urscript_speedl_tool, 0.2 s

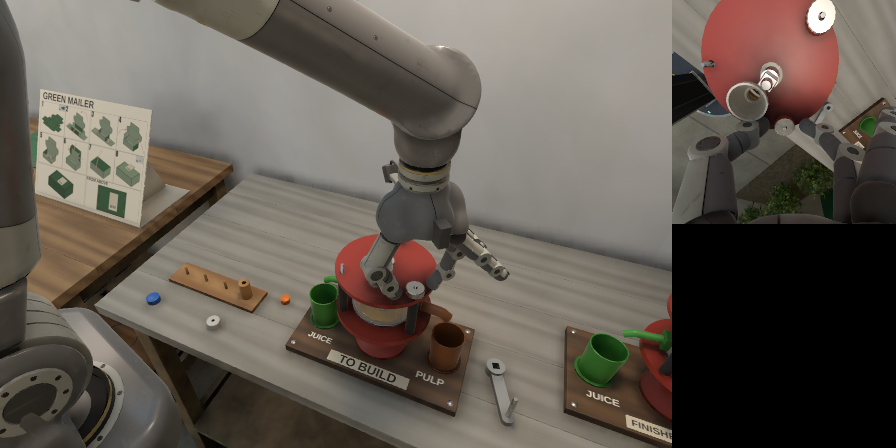R 104 431 410, 4 100 0, 96 -4 27, 40, tips 0 -32 175, 30 121 160, 0 32 179, -30 121 161. Base. Camera 658, -2 61 79, 100 3 0

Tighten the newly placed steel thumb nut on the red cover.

speedl(in_tool([-0.005, 0.000, 0.001, 0.00, 0.00, 0.00]), a=5)
rq_move(178)
set_thumb([0.000, 0.008, 0.001])
set_index([0.000, 0.003, -0.005])
set_middle([0.000, -0.022, -0.002])
set_ring([0.000, 0.003, -0.005])
set_base([0.002, 0.000, 0.01])
